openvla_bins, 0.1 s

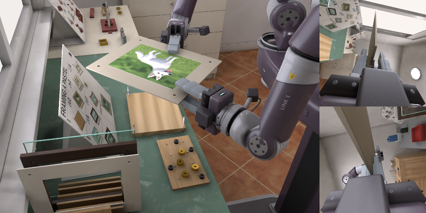R 37 -150 870, -13 61 -78, -1 79 61, 8. L 53 -37 722, -69 -46 56, 1 -78 -62, 30. Base. Camera 792, 1 -79 -62

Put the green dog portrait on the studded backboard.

128 128 128 128 128 128 0 138 133 122 128 128 128 82 128 128 128
